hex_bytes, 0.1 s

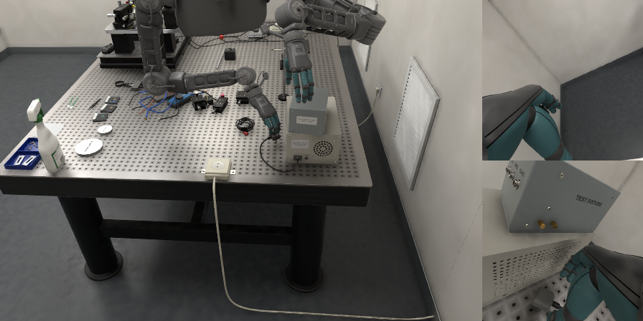R 84 858 1328, 14 99 8, 49 0 -87, 61, tips 15 9 125, 21 85 126, 4 85 125, -12 85 122. L 138 572 1086, 0 100 0, -21 0 98, 96, tips 15 12 123, 21 -106 124, 4 -106 125, -13 -107 122. Base. Camera 941, -2 61 79, 100 4 0

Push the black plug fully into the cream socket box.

82480488E8027FF7F36FF800800800800800800800800800800800800800800800800800800000800800800800800800800800800800800800800800800
